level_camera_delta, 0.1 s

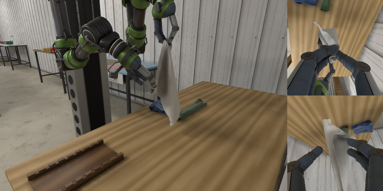R 11 174 629, 52 77 37, -57 0 82, 51, tips 0 -35 145, 12 33 147, -12 33 147. L 91 38 708, 16 98 -12, 80 -20 -57, 0, tips 0 4 145, 12 -3 146, -12 -6 148. Base. Camera 1279, 0 34 94, 100 1 0

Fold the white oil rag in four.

R495492497t500500500i500501500m500500500 L500500500500500500501t500469478i500523487m500527483 B500500500
